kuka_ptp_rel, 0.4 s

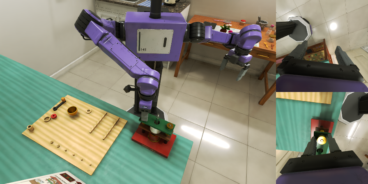R joints 121 14 51 88 -34 -77 -3, 521 -54 973, 0 0 -100, -98 17 0, 40. L joints 134 113 71 137 -15 -158 37, 290 410 1051, 0 0 -100, 87 50 0, 94. Torso joints 759. Base. Camera 978 -98 1553, -72 1 -69, 0 100 2

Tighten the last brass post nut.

R: PTP_REL {A1 -7.20, A2 4.16, A3 9.68, A4 0.26, A5 -6.24, A6 -8.10, A7 -43.43}
L: PTP_REL {A1 -0.10, A2 -0.07, A3 0.18, A4 -0.06, A5 0.16, A6 -0.05, A7 0.04}
